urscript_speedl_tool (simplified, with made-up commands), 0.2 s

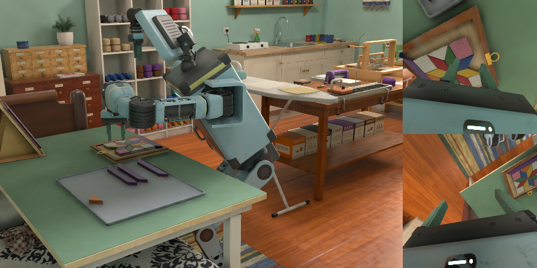R -328 259 2296, 0 100 0, 29 0 -96, 110. L -373 551 1832, -1 100 0, -100 -1 -1, 46. Base. Camera 1455, 0 28 96, 100 1 0

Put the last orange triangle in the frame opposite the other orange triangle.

right: speedl(in_tool([0.000, 0.000, 0.000, 0.00, 0.00, 0.00]), a=5)
right: rq_move(0)
left: speedl(in_tool([0.169, 0.007, 0.000, 0.01, 0.01, -1.35]), a=5)
left: rq_move(148)
set_base([0.000, 0.000, 0.00])
